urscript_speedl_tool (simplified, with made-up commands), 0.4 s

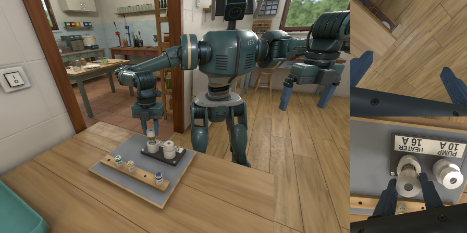R -109 360 535, 0 100 0, 99 0 -15, 35. L 380 219 446, 0 100 0, 100 0 5, 110. Base. Camera 478, -2 48 88, 100 4 0

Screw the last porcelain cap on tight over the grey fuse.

right: speedl(in_tool([-0.001, -0.001, 0.024, 0.00, 0.00, 0.00]), a=5)
right: rq_move(255)
left: speedl(in_tool([0.000, 0.000, 0.000, 0.00, 0.00, 0.00]), a=5)
left: rq_move(0)
set_base([0.000, 0.000, 0.000])
